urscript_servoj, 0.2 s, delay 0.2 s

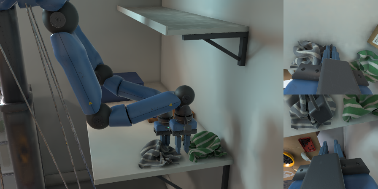R joints 12 10 98 0 -109 -98, 483 -304 102, 0 0 -100, 100 -8 0, 23. L joints -40 32 50 0 -82 126, 482 -127 13, -1 0 -100, 100 -8 -1, 9. Torso joints 746. Base. Camera 38 -1222 709, 28 90 -35, 95 -30 -1
servoj([0.2154, 0.1781, 1.7155, -0.0027, -1.8962, -1.7105]) # right
rq_move(192) # right
servoj([-0.7032, 0.5537, 0.8653, 0.0063, -1.4265, 2.1954]) # left
rq_move(230) # left
set_torso([0.746])
set_base([0.000, 0.000, 0.0000])

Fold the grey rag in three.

servoj([0.2156, 0.1795, 1.7135, -0.0026, -1.8962, -1.7107]) # right
servoj([-0.7092, 0.5396, 0.8794, 0.0082, -1.4360, 2.2011]) # left
rq_move(233) # left
set_base([0.000, 0.000, -0.0003])
